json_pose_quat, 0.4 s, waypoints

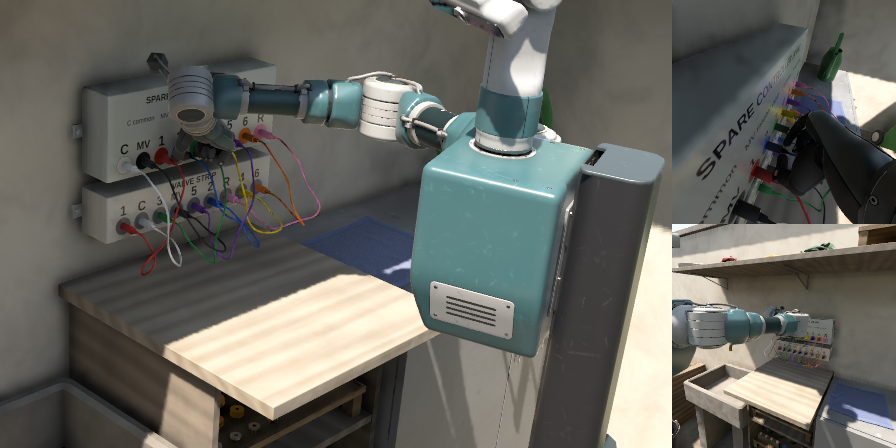R 671 -319 214, 47 -14 -87, -28 -96 1, 4, tips 18 33 106, 18 62 107, 7 43 73, -10 41 64, -22 40 57. Base. Camera -255 1251 864, 35 -86 -38, -91 -41 9
{"arm": {"position": [0.671, -0.319, 0.214], "rotation": [0.039, 0.957, -0.136, 0.251], "gripper": 0.004, "thumb": [0.018, 0.033, 0.106], "index": [0.018, 0.062, 0.107], "middle": [0.007, 0.043, 0.073], "ring": [-0.010, 0.041, 0.064], "little": [-0.022, 0.040, 0.057]}, "base": [0.000, 0.000, 0.000]}

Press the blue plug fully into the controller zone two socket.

{"arm": {"position": [0.646, -0.312, 0.225], "rotation": [0.032, 0.961, -0.118, 0.249], "gripper": 0.015, "thumb": [0.018, 0.025, 0.107], "index": [0.017, 0.065, 0.108], "middle": [0.007, 0.043, 0.074], "ring": [-0.010, 0.041, 0.066], "little": [-0.022, 0.040, 0.059]}, "base": [0.000, 0.000, 0.001]}
